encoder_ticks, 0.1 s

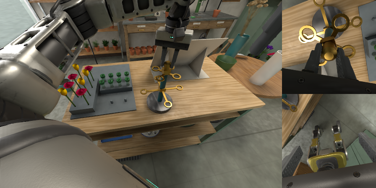R joints 144 30 -104 101 -42 97 -112, 327 -96 423, 0 0 -100, 0 -100 0, 110. L joints 100 31 -85 87 -81 101 -114, 478 127 262, 0 0 -100, -14 99 0, 28. Torso joints 473. Base. Head 30 48. Camera 108 39 484, 58 33 -74, 50 -87 0
3692,2391,870,3197,1573,3152,776,110,3188,2397,1082,3043,1121,3193,753,28,473,0,0,2048,2389,2594

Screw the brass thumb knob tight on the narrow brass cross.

3691,2391,870,3197,1573,3151,776,110,3179,2395,1094,3041,1112,3200,434,0,473,0,0,2048,2389,2594
